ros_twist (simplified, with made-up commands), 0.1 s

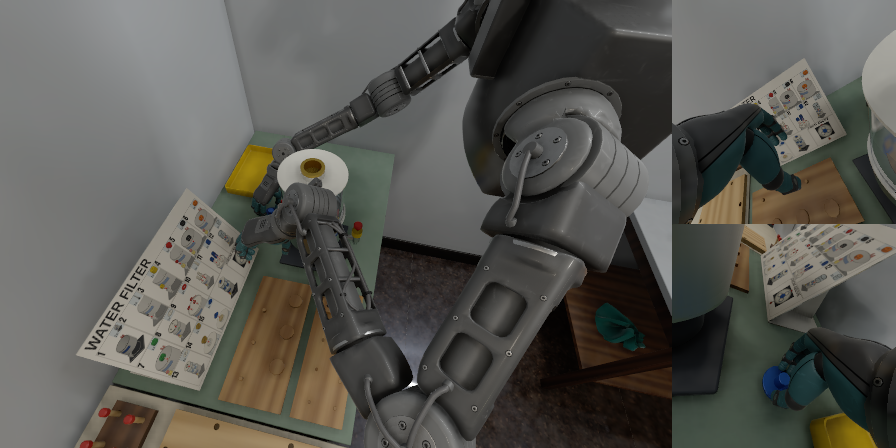R 565 -66 788, -1 0 -100, 51 86 0, 32, tips 15 23 124, 21 70 125, 4 70 125, -12 71 122. L 449 208 1034, 0 0 -100, -100 -9 0, 60, tips 15 -9 125, 21 -84 125, 4 -84 125, -12 -85 122. Base. Camera 252 522 1638, 8 -56 -82, -98 -19 3

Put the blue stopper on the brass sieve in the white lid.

right_twist: {linear: {x: 0.000, y: 0.000, z: 0.000}, angular: {x: 0.00, y: 0.00, z: 0.00}}
right_gripper: {position: 0.025}
right_thumb: {thumb_x: 0.000, thumb_y: 0.000, thumb_z: 0.000}
right_index: {index_x: 0.000, index_y: 0.000, index_z: 0.000}
right_middle: {middle_x: 0.000, middle_y: -0.019, middle_z: 0.000}
right_ring: {ring_x: 0.007, ring_y: -0.021, ring_z: 0.000}
left_twist: {linear: {x: 0.000, y: 0.000, z: 0.000}, angular: {x: 0.00, y: 0.00, z: 0.00}}
left_gripper: {position: 0.060}
left_thumb: {thumb_x: 0.000, thumb_y: 0.000, thumb_z: 0.000}
left_index: {index_x: 0.000, index_y: 0.000, index_z: 0.000}
left_middle: {middle_x: 0.000, middle_y: 0.000, middle_z: 0.000}
left_ring: {ring_x: 0.000, ring_y: 0.000, ring_z: 0.000}
cmd_vel: {linear: {x: 0.000, y: 0.000}, angular: {z: 0.00}}
